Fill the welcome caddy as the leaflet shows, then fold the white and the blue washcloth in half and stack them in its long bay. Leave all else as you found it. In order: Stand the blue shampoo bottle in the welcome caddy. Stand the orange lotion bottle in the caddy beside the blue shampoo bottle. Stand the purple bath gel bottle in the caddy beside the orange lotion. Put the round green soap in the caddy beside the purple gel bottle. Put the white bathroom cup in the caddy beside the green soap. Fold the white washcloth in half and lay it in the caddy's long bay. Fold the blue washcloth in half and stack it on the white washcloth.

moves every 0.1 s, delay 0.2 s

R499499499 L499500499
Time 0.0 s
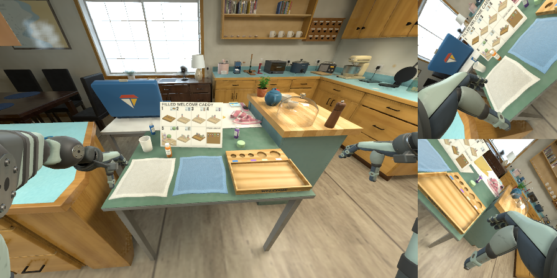C534 R620583335500600500491500600081t513490603i518589604m503590605r489590602e572520276 L426593335500600501509501400081t513510603i518411604m503411605r489410602e463516261 E495534

hold
L500502500500500499500
L502506502500499497500e491499502
L505511504500498495500e484498501
L507514506500497494500e479498501
L510516508501496492500e475498502
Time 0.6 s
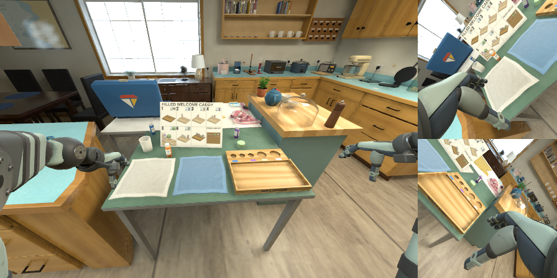C534 R620583335500600500491500600081t513490603i518589604m503590605r489590602e572520276 L426595336503600500510500401081t513510603i518411604m503411605r489410602e461516261 E495534

L514517509501496491500e470498502
L518516510501496490500e466500502
L522514510501496490500e463502501
L523510510502496491500e459504500
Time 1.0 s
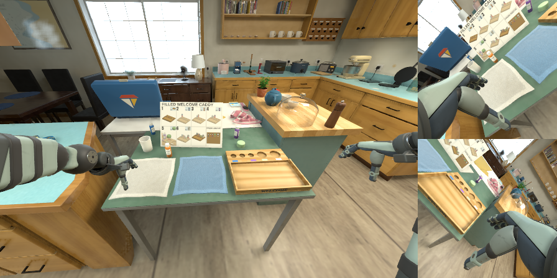C534 R620583335500600500491500600081t513490603i518589604m503590605r489590602e572520276 L432602339514599502515499401081t513510603i518411604m503411605r489410602e451515261 E495534

L522506509502497493500e456506500
L519502507502499496500e454510500
L512498504502502500500e455513499
L504495501502504504500e456516498
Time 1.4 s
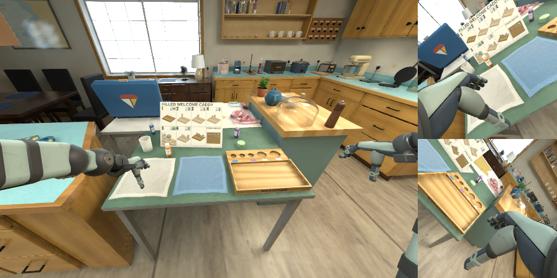C534 R620583335500600500491500600081t513490603i518589604m503590605r489590602e572520276 L442605344526597505520499402081t513510603i518411604m503411605r489410602e435516261 E495534

L497492498501504508500e458519498
L491490495500504509500e461521498
L485488492499504509500e465521496
L481486490498504509500e468521495
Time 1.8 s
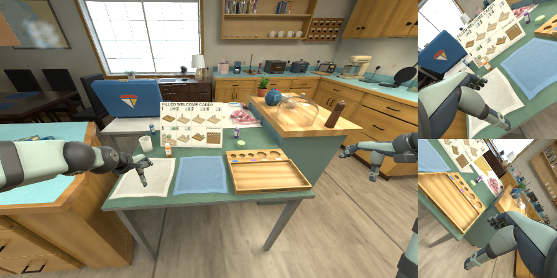C534 R620583335500600500491500600081t513490603i518589604m503590605r489590602e572520276 L443603345519598505515503401081t513510603i518411604m503411605r489410602e416522259 E495534

L479486488498503509500e472521495
L478486487498501507500e475519495
L478488486498501506500e479517494
L480489487498501505500e483515494
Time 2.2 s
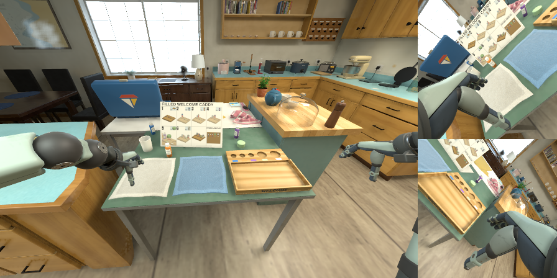C534 R620583335500600500491500600081t513490603i518589604m503590605r489590602e573520276 L435597341508600503510502400081t513510603i518411604m503411605r489410602e403531257 E495534

L483492488498500504500e488513496
L487494491e491509497
L492496494499500502500e495505499
L496498496
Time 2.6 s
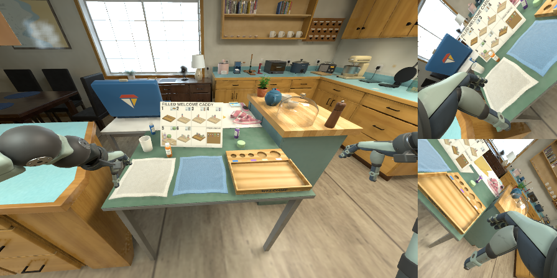C534 R620583335500600500491500600081t513490603i518589604m503590605r489590602e573520276 L427593336502600500509500400081t513510603i518411604m503411605r489410602e395537254 E495534

hold
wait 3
L500499499
hold
L500499498
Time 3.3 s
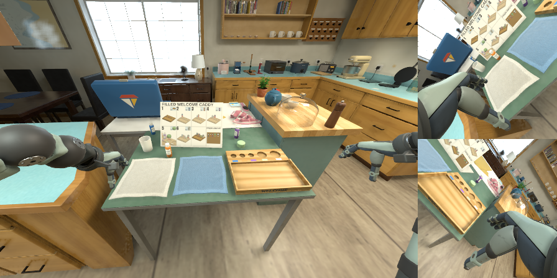C534 R620583335500600500491500600081t513490603i518589604m503590605r489590602e573520276 L426593335500600500509500400081t513510603i518411604m503411605r489410602e393539253 E495534

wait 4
R500501500
R500504502500501501500
R500508505501503502500e505501500
R499512509501504504500e507501498
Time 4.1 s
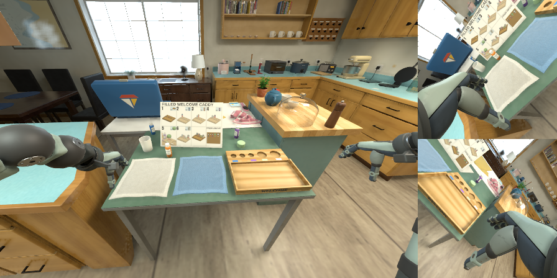C534 R620583335500600500491500600081t513490603i518589604m503590605r489590602e573520276 L426593335500600500509500400081t513510603i518411604m503411605r489410602e393539253 E495534

R498516511501505505500e509502499 L500499499
R497521514500506506500e511504500
R494523516500507506500e512504500
R491525518500508507500e513505499
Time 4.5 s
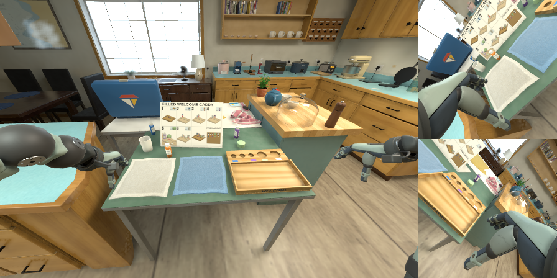C534 R619588338495600501497499600081t513490603i518589604m503590605r489590602e575520276 L426593335500600500509500400081t513510603i518411604m503411605r489410602e393539253 E495534

R487527519500509508500e515505499
R483528520500509508500e516506499
R478527519499509508500e516507498
R474525518498509508500e517508497
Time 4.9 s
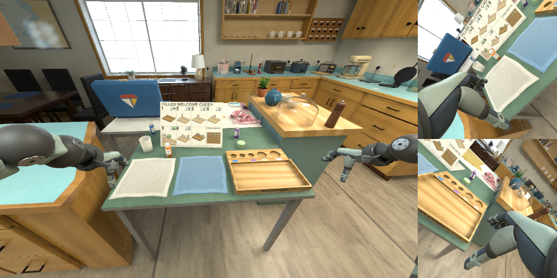C534 R616599346485599502508499600081t513490603i518589604m503590605r489590602e581522275 L426593335500600500509500400081t513510603i518411604m503411605r489410602e393539253 E495534

R469521517498509508500e518508497
R465517515497508508500e518508497
R463512512497507507500e518509497
R461506509497507506500e518509496
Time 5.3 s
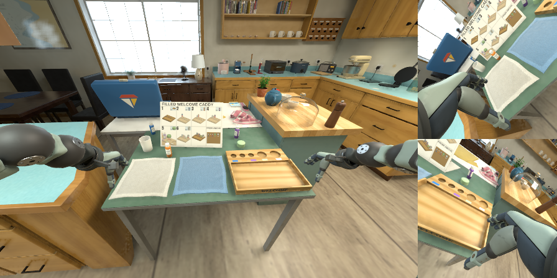C534 R605610354473596503521503598081t513490603i518589604m503590605r489590602e588525274 L426593335500600500509500400081t513510603i518411604m503411605r489410602e393539253 E495534

R462500506497507505500e517510495
R464495502497506503500e517511495
R468492497498504501500e518512495
R474490492499502498500e519512494
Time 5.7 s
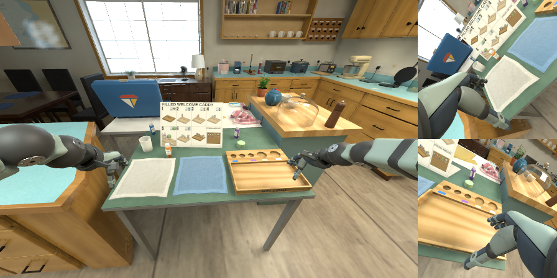C534 R589614359464593502531510595081t513490603i518589604m503590605r489590602e595528272 L426593335500600500509500400081t513510603i518411604m503411605r489410602e393539253 E495534

R482490488499501496500e519514495
R490489485499500493500e518515495
R498490483499499491500e517516495
R504490481500498490500e516516495
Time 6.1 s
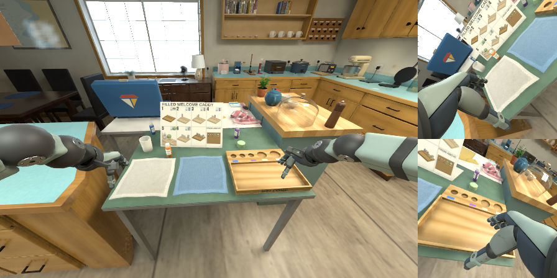C534 R578610356466594501535512593081t513490603i518589604m503590605r489590602e603534269 L426593335500600500509500400081t513510603i518411604m503411605r489410602e393539253 E495534

R508491481500498489500e514515495
R511490481500498488500e513515496
R513491482500498489500e511514496
R514491484500498490500e509512496
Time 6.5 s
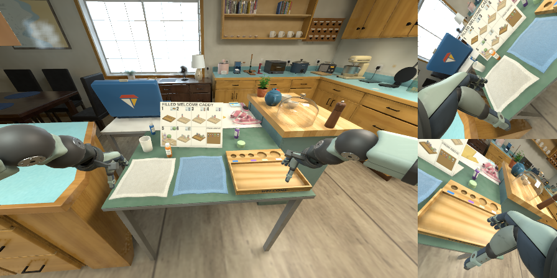C534 R579606349478598500535508593081t513490603i518589604m503590605r489590602e611540266 L426593335500600500509500400081t513510603i518411604m503411605r489410602e393539253 E495534

R513492486500498491500e507510497
R511493488500499492500e506508498
R509494490500499494500e504506499
R507496492500499495500e503504499
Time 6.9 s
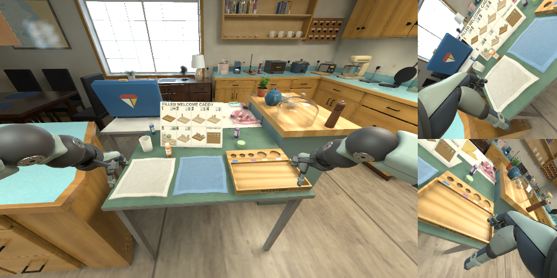C534 R585603343493600500533503595081t513490603i518589604m503590605r489590602e615546264 L426593335500600500509500400081t513510603i518411604m503411605r489410602e393539253 E495534

R504497495e501502500
hold
hold
hold
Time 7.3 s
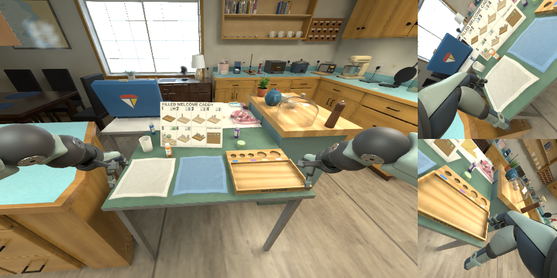C534 R588601340500600500532500595081t513490603i518589604m503590605r489590602e617548263 L426593335500600500509500400081t513510603i518411604m503411605r489410602e393539253 E495534

hold
hold
R500499498
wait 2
R499499499
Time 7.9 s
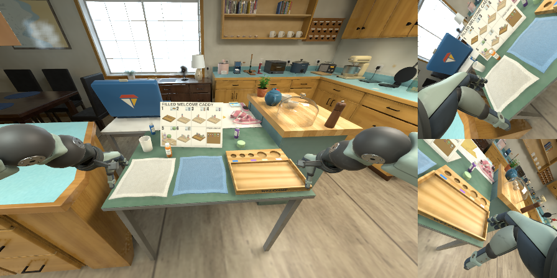C534 R588601340500600500532500595081t513490603i518589604m503590605r489590602e617548263 L426593335500600500509500400081t513510603i518411604m503411605r489410602e393539253 E495534

B502501499
B508503496
B517505492
B527508488
B535511484
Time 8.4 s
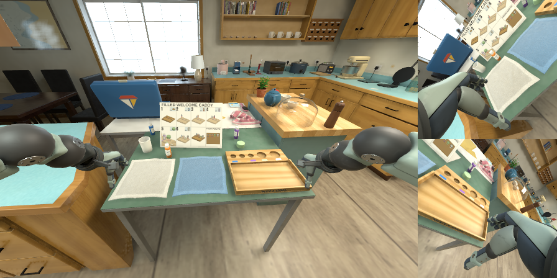C533 R588601341500600500532500595081t513490603i518589604m503590605r489590602e617548264 L426592335500600500509500400081t513510603i518411604m503411605r489410602e393539253 E495534

B542513480
B548515477
B553516475
B557517473
